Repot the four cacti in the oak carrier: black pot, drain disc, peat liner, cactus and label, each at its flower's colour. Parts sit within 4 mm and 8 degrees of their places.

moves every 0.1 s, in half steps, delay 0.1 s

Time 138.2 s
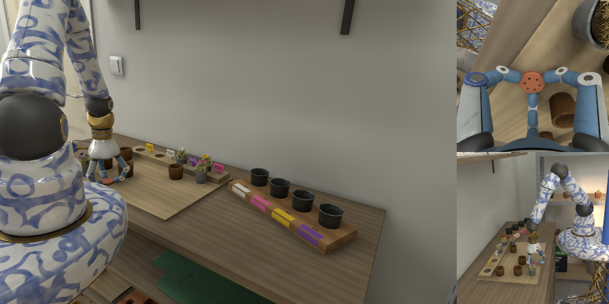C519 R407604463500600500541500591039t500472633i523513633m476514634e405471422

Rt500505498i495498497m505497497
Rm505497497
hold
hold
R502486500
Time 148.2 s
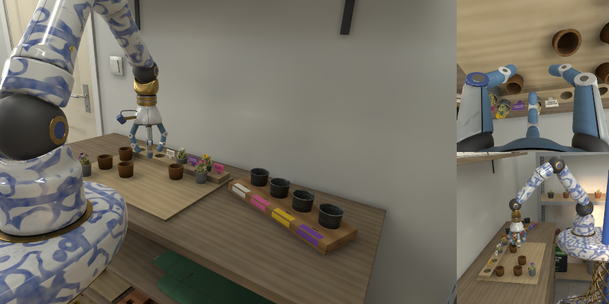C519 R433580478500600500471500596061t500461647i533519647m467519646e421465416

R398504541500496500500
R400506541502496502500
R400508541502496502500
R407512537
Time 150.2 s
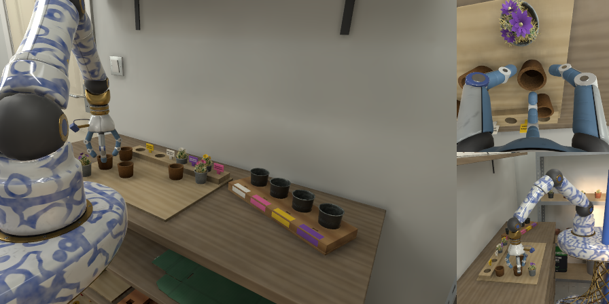C519 R393594493500600500467500594061t500461647i533519647m467519646e405479430

hold
hold
R500500500t500505500i496497500m504498500
hold
Rt500505500i496497500m504498500
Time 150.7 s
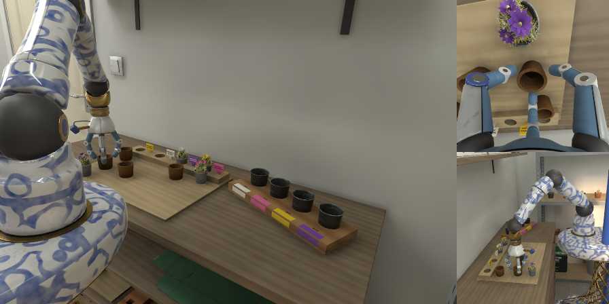C519 R393594493500600500467500594058t500463647i532518647m468518646e405480430

Rt500505500i496498500m504498500
Rt500505500i496498500m504498500
Rt500505500i496498500m504498500
Rt500501500i499500500m501499500
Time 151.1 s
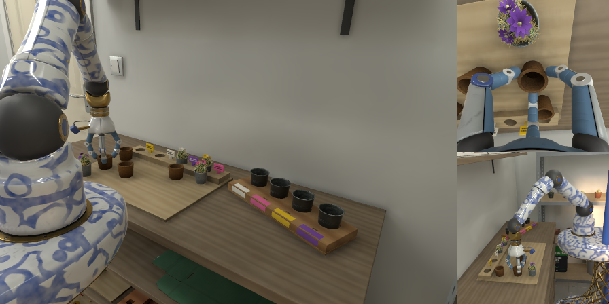C519 R393594493500600500467499594048t500469647i528516647m472517647e405480430

Rt500504498i495497498m505497498
Rt500506498i492496497m507495497
hold
Ri493496498
Ri494496498
hold
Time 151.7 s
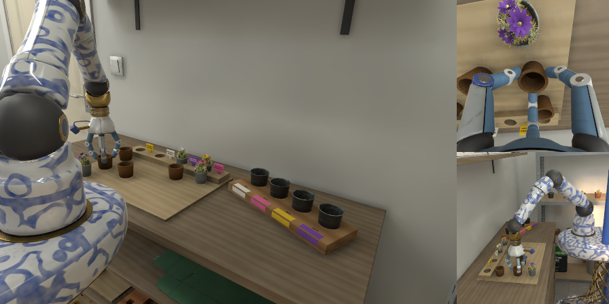C519 R393594493500600500467500594046t500469646i527515646m472516646e405480430

hold
R502482500
R506464497e497482484
R520450488
R535444481
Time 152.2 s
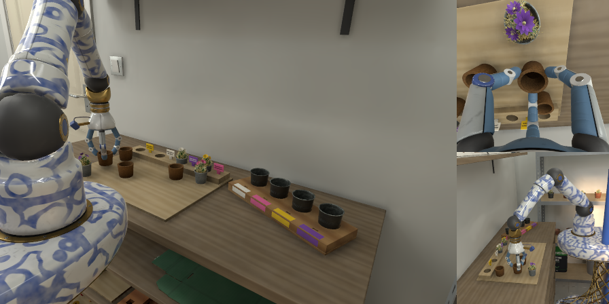C519 R395588492500600501467499594046t500469646i527515646m472516646e405476427

R562446471
R581452463
R592464457
R595476454
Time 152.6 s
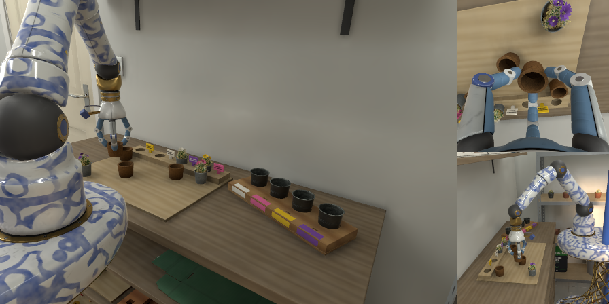C519 R410578485500600501467499594046t500469646i527515646m472516646e413467418

R599484452
R601488451
R601492451m507497498
R601496453
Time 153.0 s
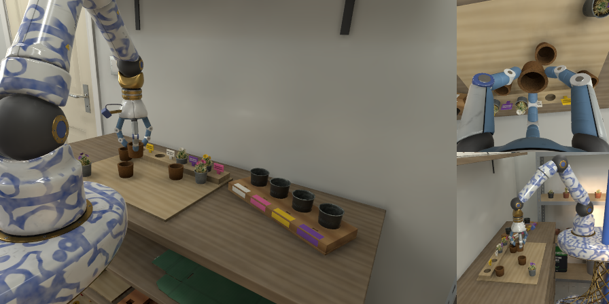C519 R432575475500600501467499594046t500469646i527515646m472516646e422462411

R601500453
R601500453
R599500452
R599498452
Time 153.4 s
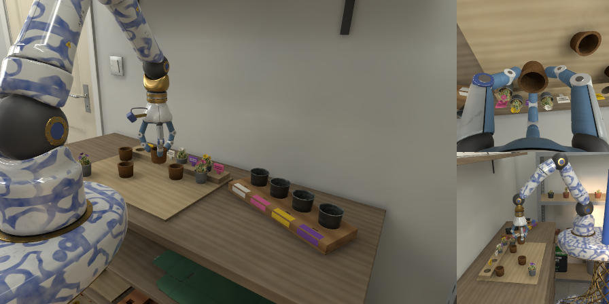C519 R453575465500600501466499594046t500469646i527515646m473516646e430460406

R599500452498500500500
R601500451
R601500453
R601498453
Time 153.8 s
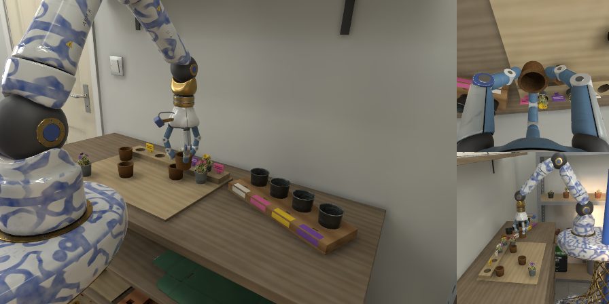C519 R474575455499600501466499594046t500469646i527515646m473516646e439460403

R601500453e536510496
R601500453
R599500454
R601500451
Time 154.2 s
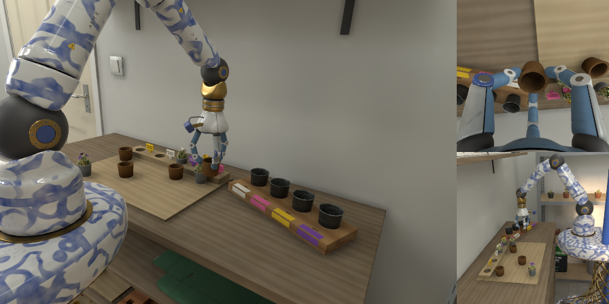C519 R496575445499600501466499594046t500469646i527515646m473516646e448463402

R599500452
R599500452
R601498453
R601500453
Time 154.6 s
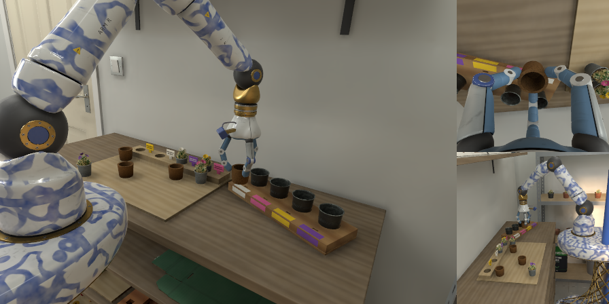C519 R517575435499600501466499594046t500469646i527515646m473516646e459467400

R599500454
R599500454
R601500453
R601500453
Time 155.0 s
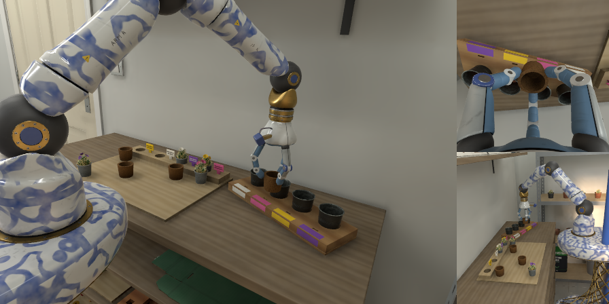C519 R539575425499600501466499594046t500469646i527515646m473516646e472475397

R601500451
R597500454
R588500458
R577500464
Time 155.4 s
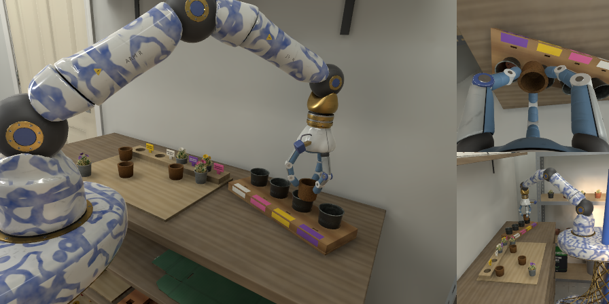C519 R559576415499600501466499594046t500469646i527515646m473516646e485488393

R556500474
R536500483
R519500493498500498500
hold
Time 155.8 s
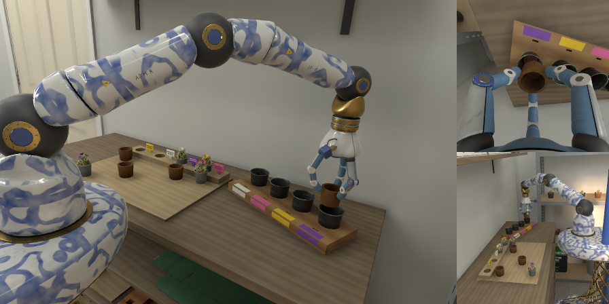C519 R568576411500600500466499594046t500469646i527515646m473516646e490496391

Ri493497498m506495498
hold
hold
R504512499
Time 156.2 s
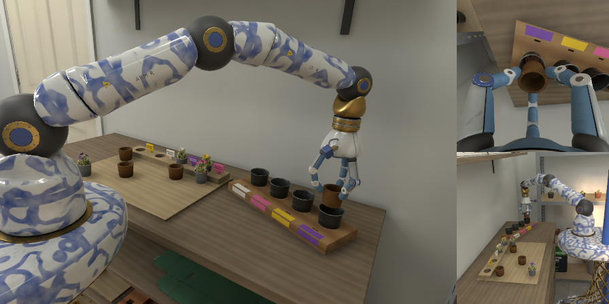C519 R568576411500600500466500594046t500469646i527516646m472516646e490496391

R508524497
R508536497
R502542500
R498538500
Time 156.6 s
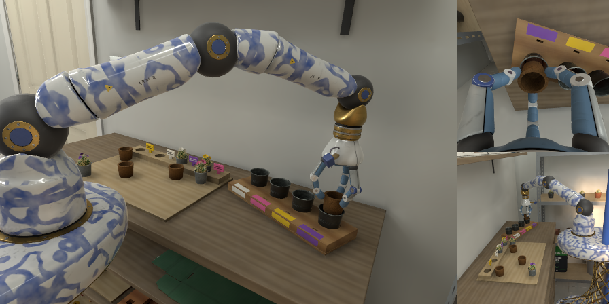C519 R569583410500600500466500594046t500469646i527516646m472516646e492500391

R500526500t500504499i495497499m505498499
R500512500t500501500i498499500m502499500
R500504500t500499500i501500500m499500500
Rt500499500i501501500m499500500
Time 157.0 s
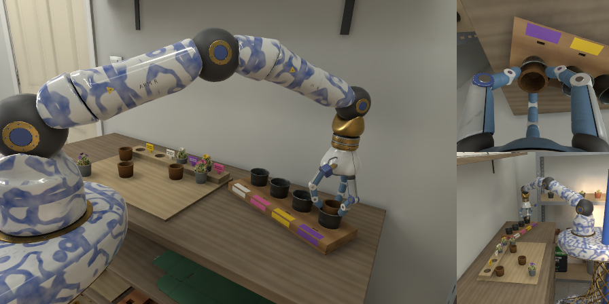C519 R569586410500600500466500594048t500469647i527516647m471516647e493501391

Rt500498500i502501500m498501500
Rt500498500i502502500m498501500
Rt500497500i503502500m498502500
Rt500497500m499501500
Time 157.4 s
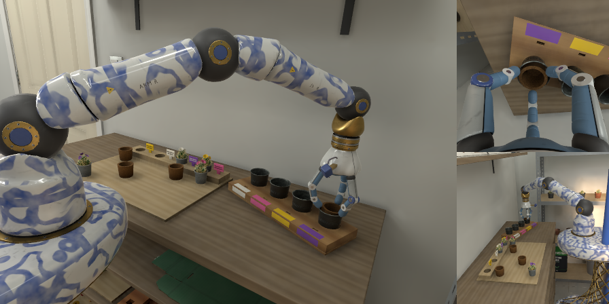C519 R569586410500600500466500594053t500466647i529518646m469517647e493501391

hold
Ri501500500
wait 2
R491488504
R477478510t500498500i502501500m498501500
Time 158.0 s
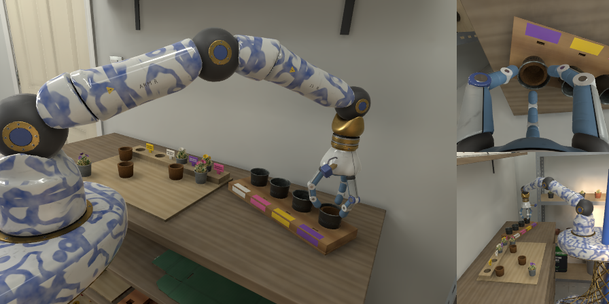C519 R568586410500600500466500594056t500464647i531518646m469518647e492500392

R453474521t500497500i503501500m497502500e465444519
R428480531e449428523
R409486539e439424523
R400490542e437430522
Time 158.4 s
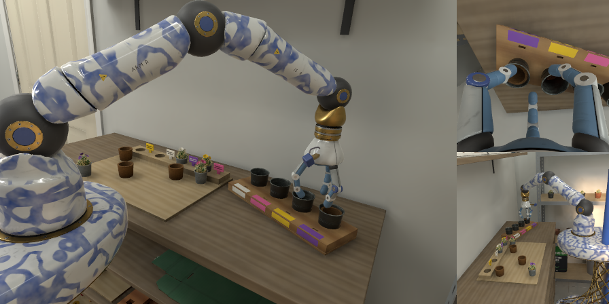C519 R555582417501600500466500594062t500461647i534519646m466520647e482486396

R396492545e436438520
R396494545500500502500e438446517
R396496545
R396498545
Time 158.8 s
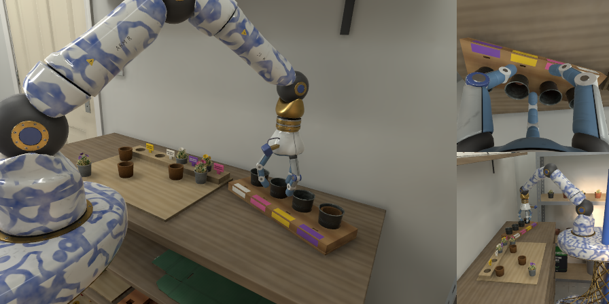C519 R533580426501600500466500594062t500461647i534519646m466520647e469474400

R396500545
R396500545
R396498545
R398498545
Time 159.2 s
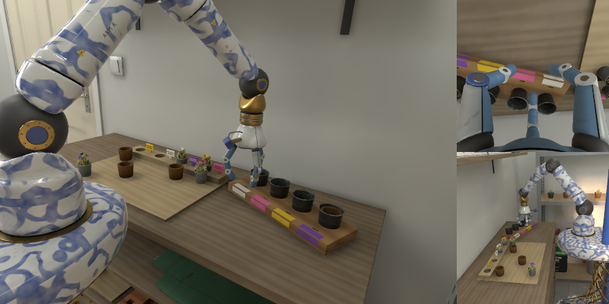C519 R511580436500600500466500594062t500461647i534519646m466520647e456467402

R399500547
R399500547
R396500545500500500500
R396500545
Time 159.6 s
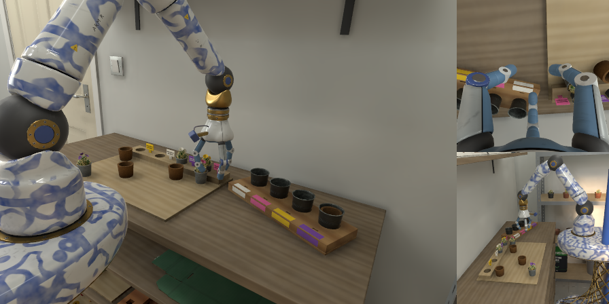C519 R489580446501600500467500594062t500461647i534519646m466520647e445462403

R396500545
R398500545
R399498547
R397498547e454496514
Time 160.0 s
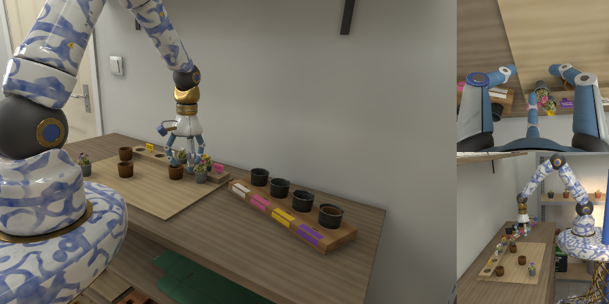C519 R467580455501600500467500594062t500461647i534519646m466520647e436460405

R396500545e454500516
R396502545e456502516
R398504545
R399504547502500502500
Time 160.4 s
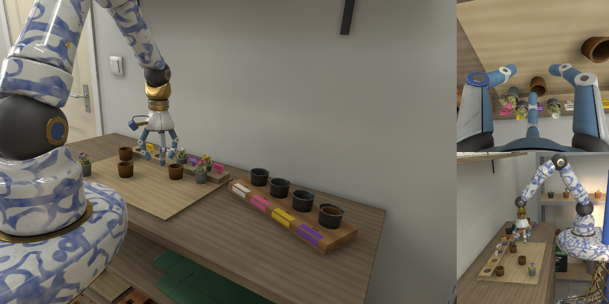C519 R445581465501600499467501594062t500461647i534519646m466520647e426461409

R397506547
R400510544
R410516541
R425518534
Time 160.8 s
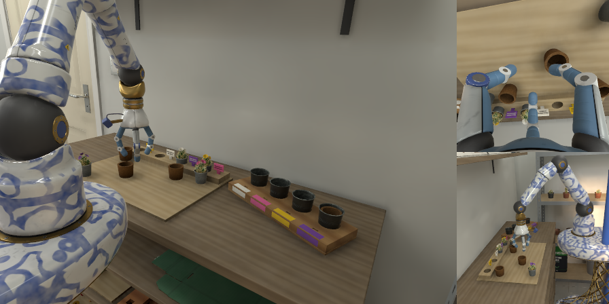C519 R424583474500600500467500594062t500461647i534519646m466520647e418464415

R449520523
R472520513
R489514506
R496506501
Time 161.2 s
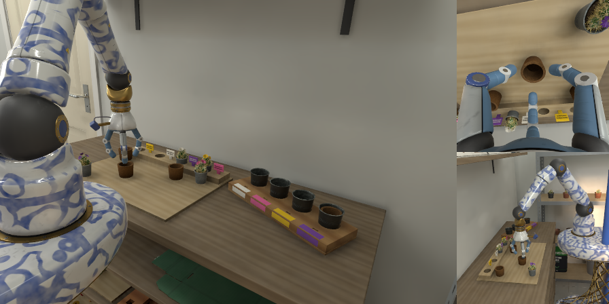C519 R416587478500600500467500594062t500461647i534519646m466520647e415467419

hold
hold
hold
R500510502
R500520502
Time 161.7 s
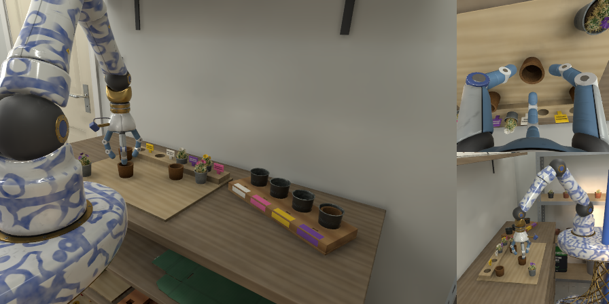C519 R416587478500600500467499594062t500461647i534519646m466520647e415468419

R500526502
R502526502
R502522502
R500518500
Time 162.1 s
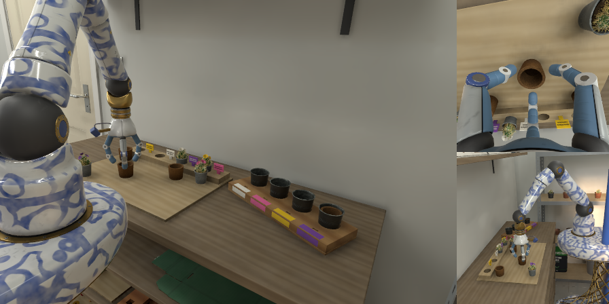C519 R416592478500600500467500594062t500461647i534519646m466520647e415470423

hold
R500502500
hold
Rt500506500i496498500m504497500
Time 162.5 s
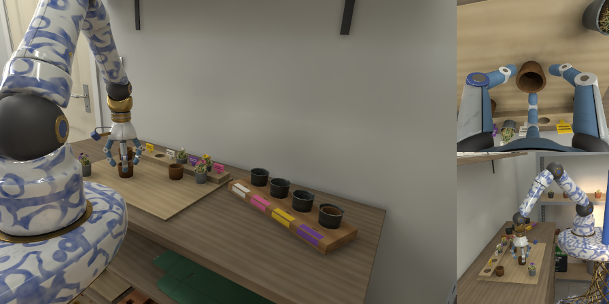C519 R416594479500600500467500594062t500461647i534519646m466520647e415471423

hold
Rt500506500i496498500m504497500
Rt500506500i496498500m505498500
Rt500506500i496498500m505498500
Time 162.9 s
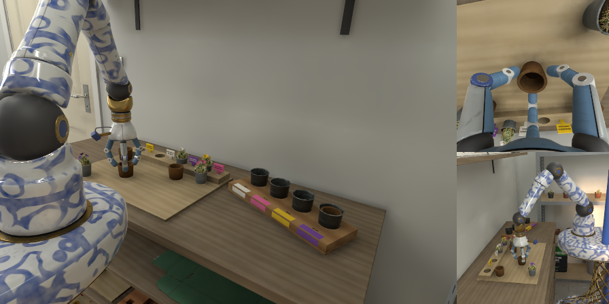C519 R416594479500600500467500594051t500468647i530517646m470517647e415471423

Rt500506500i496498500m505498500
Rt500502500i499500500m501499500
Rt500504498i495497498m505496498
Rt500506497i492495497m508495497
hold
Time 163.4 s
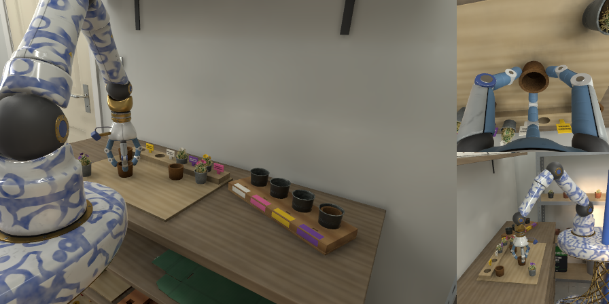C519 R416594479500600500467500594047t500471647i528516646m472516647e415471423

Ri493496498
hold
hold
R502482498
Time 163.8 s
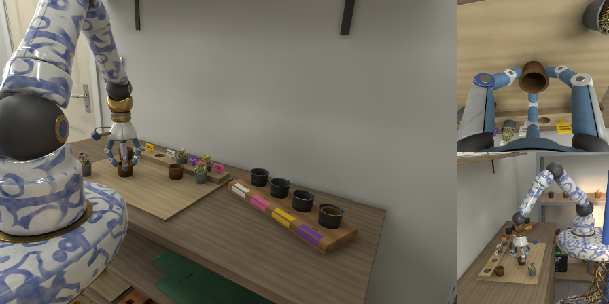C519 R416594479500600500467500594046t500471646i528516646m472516647e415471423

R506464497
R523448492
R542442484
R565444476
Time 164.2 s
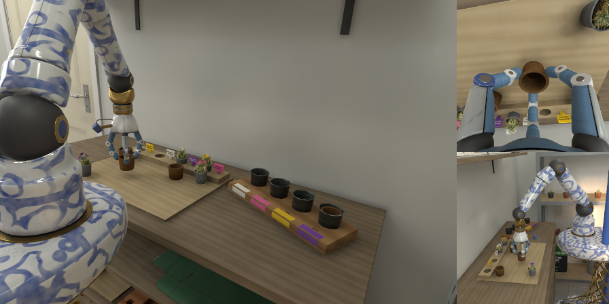C519 R421585477500600501467499594046t500471646i528516646m472516647e417466417

R584454471
R596466466
R601476463
R603484461e529490481
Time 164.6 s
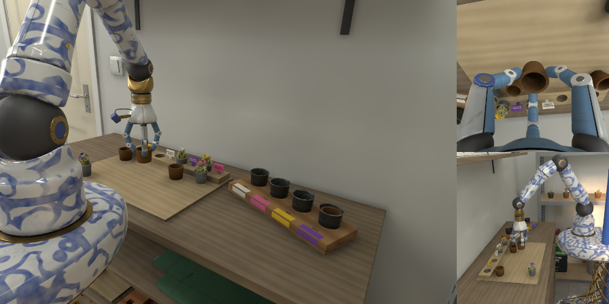C519 R440577470499600501467499594046t500471646i528516646m472516647e425461409

R607488462
R605494463
R605498463
R607498462
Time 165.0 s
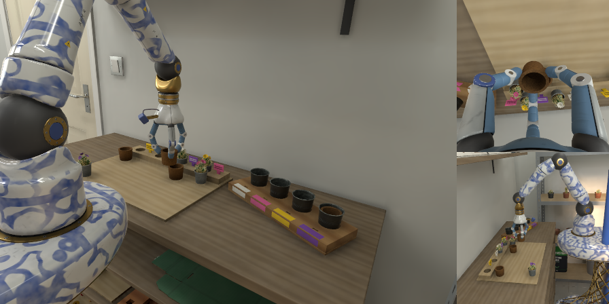C519 R463575462499600501467499594046t500471646i528516646m472516647e433460406

R607498462
R607500460
R605500463
R605500463
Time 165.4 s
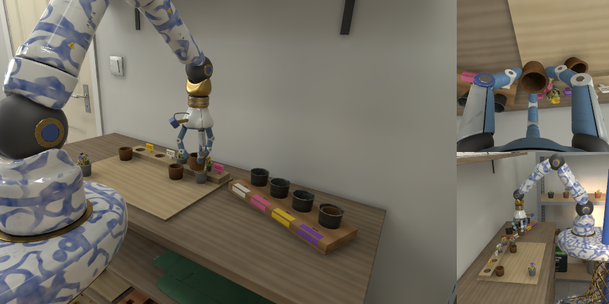C519 R485575454499600501467499594046t500471646i528516646m472516647e443462405

R605500463
R607500460
R607498462
R605500463
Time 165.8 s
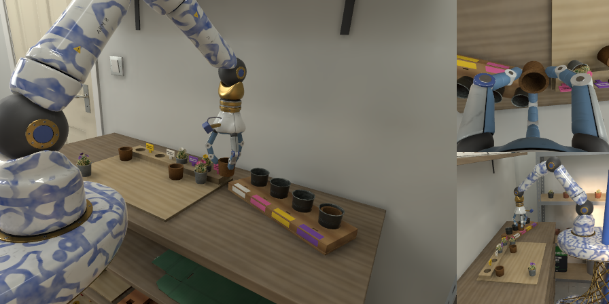C519 R508575446500600501467499594046t500471646i528516646m472516647e454467405

R605500463498500498500
R605500463
R605500463
R605500463
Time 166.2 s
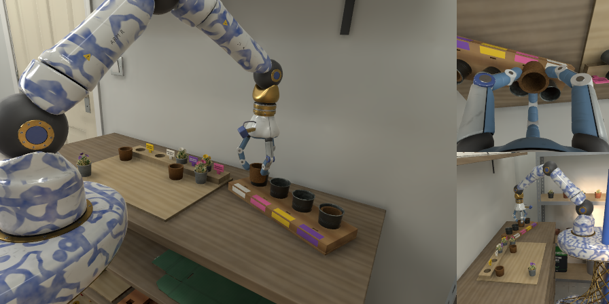C519 R530575438500600500466500594046t500471646i528516646m472516647e467475404

R605498463e560552495
R596500466
R580500471
R557500479
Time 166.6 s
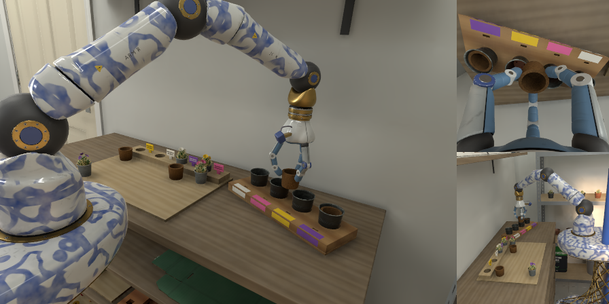C519 R550575431500600500466500594046t500471646i528516646m472516647e479486402

R538500487
R519500494
R508500499
hold
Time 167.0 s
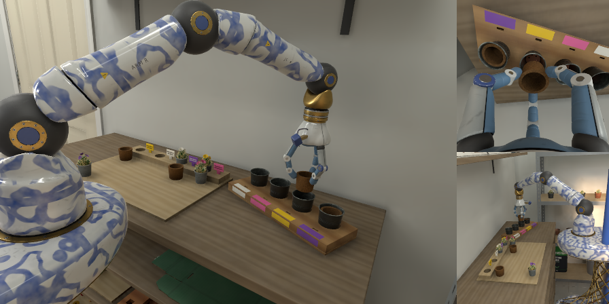C519 R556575429500600500466500594046t500471646i528516646m472516647e482490401

hold
hold
R500512498
R501526496
R502538498
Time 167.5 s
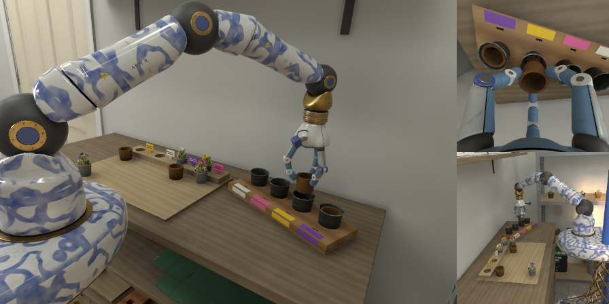C519 R556578429500600500466500594046t500471646i528516646m472516647e483491401

R502542500
R500536500
R500526498t500504499i495498499m506497498
Rt500501500i498499500m502499500
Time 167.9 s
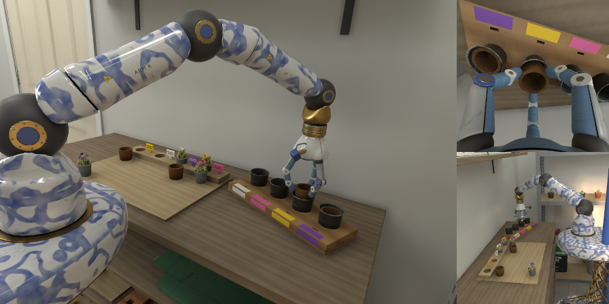C519 R556586428500600500466500594046t500471646i528516646m472516647e484494402

R500502500t500499500i501500500m499500500
Rt500499500i501500500m499501500
Rt500498500i502501500m498501500
Rt500498500i502501500m498501500
Rt500496500i503502500m497502500
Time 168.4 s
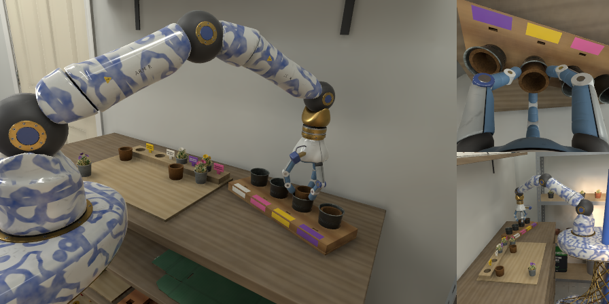C519 R556586428500600500466500594050t500469647i530517647m471517647e485494402

Rt500496500m498501500
Ri501501500
Rt500498500
hold
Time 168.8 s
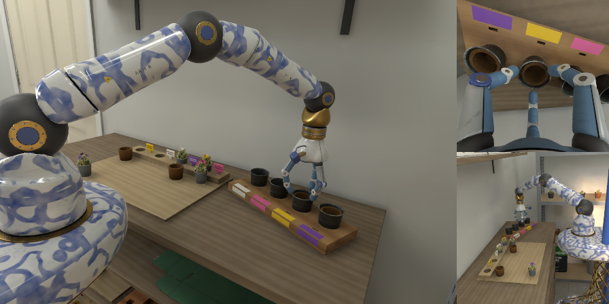C519 R556586428500600500466500594057t500464647i532518647m468519647e484494402

hold
R494486503
R485474507t500497500i502501500m498501500
R461470519
R438474529
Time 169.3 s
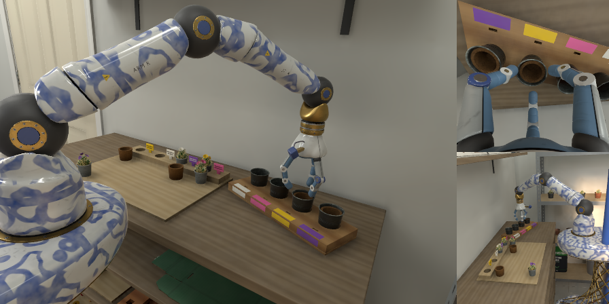C519 R552582430501600500467500594060t500462647i533519647m467519647e481489402

R420478541
R409484545
R405490548
R403492550500500502500
